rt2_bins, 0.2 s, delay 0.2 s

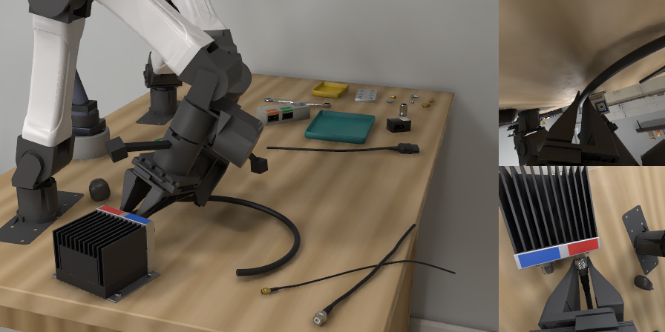R 247 -379 52, -43 -14 -89, -87 31 38, 19. L 315 -234 31, -20 -70 -69, 72 -58 38, 9. Camera 636 -1279 510, -21 91 -36, 97 23 1

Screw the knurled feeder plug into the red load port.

0 128 128 128 108 73 130 204 128 128 128 128 128 128 237
